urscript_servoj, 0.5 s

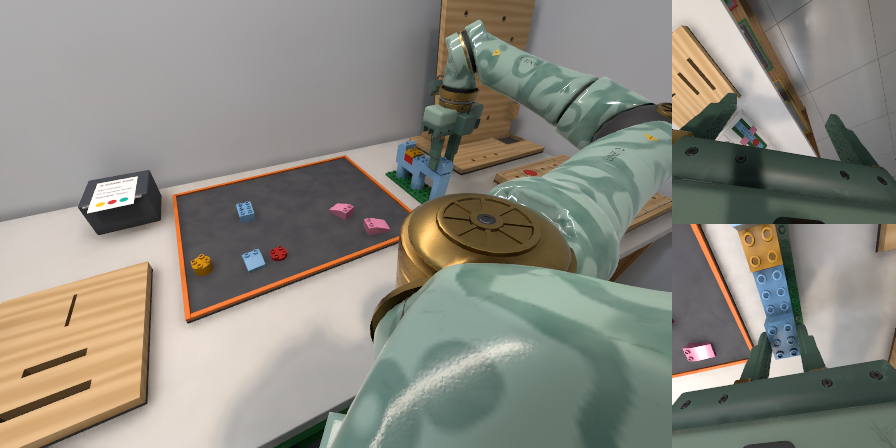R joints 107 134 -75 93 -132 127 -38, 150 -690 103, -1 -1 -100, -73 -68 1, 31. L joints 151 29 -100 98 163 -116 106, 510 110 236, 1 0 -100, 0 100 0, 110. Torso joints 113. Base. Head -73 39. Camera 206 -81 390, 23 -74 -64, -96 -29 0
servoj([1.8650, 2.3455, -1.3049, 1.6315, -2.2959, 2.2139, -0.6641]) # right
rq_move(183) # right
servoj([2.6284, 0.4999, -1.7490, 1.7087, 2.8472, -2.0207, 1.8546]) # left
rq_move(0) # left
set_torso([0.113])
set_base([0.000, 0.000, 0.0000])
set_head([-1.2728, 0.6882])

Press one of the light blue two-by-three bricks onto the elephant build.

servoj([1.9116, 2.3462, -1.3476, 1.6364, -2.3155, 2.1995, -0.6589]) # right
rq_move(253) # right
servoj([2.6366, 0.4922, -1.7490, 1.7017, 2.8556, -2.0259, 1.8580]) # left
set_torso([0.111])
set_base([0.000, 0.000, 0.0003])
